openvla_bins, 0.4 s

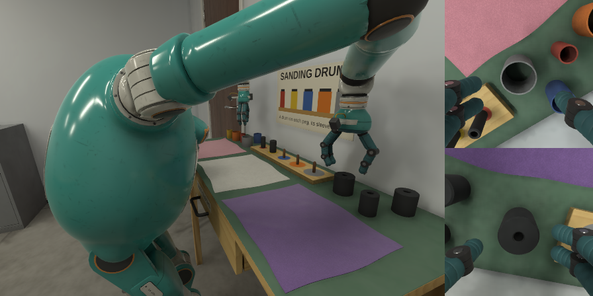R 330 41 558, 4 96 28, -57 -20 79, 65, tips 0 -44 146, 12 39 147, -12 39 147. L 113 -137 1047, 6 96 28, 34 -28 90, 69, tips 0 44 145, 12 -43 146, -12 -42 147. Base. Camera 1160, -5 -96 -28

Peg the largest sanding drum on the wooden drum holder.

130 144 132 128 128 128 132 128 131 128 128 130 128 128 130 128 128 128 128 128 128 128 141 128 128 128 128 128 128 128 128 128 128 128 128
